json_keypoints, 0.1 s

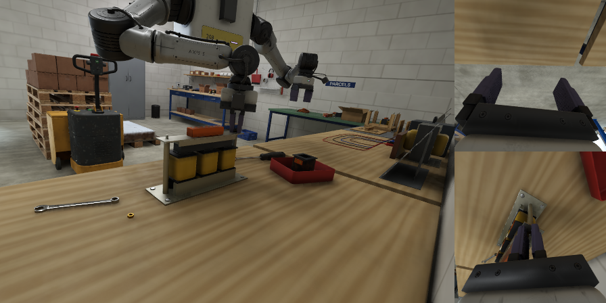R 472 -188 144, 0 0 -100, 66 76 0, 9. L 249 374 228, 0 0 -100, 0 -100 0, 94. Base. Camera 962 -583 252, -77 58 -27, 58 81 10
{"right": {"points": [471.8, -188.3, 264.1, 462.1, -199.2, 144.1, 481.1, -177.3, 144.1]}, "left": {"points": [249.1, 373.9, 347.7, 249.0, 316.8, 227.7, 249.0, 430.8, 227.7]}, "base": [0.0, 0.0, 0.000]}

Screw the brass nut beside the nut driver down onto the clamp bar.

{"right": {"points": [472.5, -189.1, 264.2, 463.0, -192.5, 144.2, 481.7, -185.4, 144.2]}, "left": {"points": [249.5, 373.5, 347.8, 249.4, 316.4, 227.8, 249.4, 430.4, 227.8]}, "base": [0.1, 0.0, 0.000]}
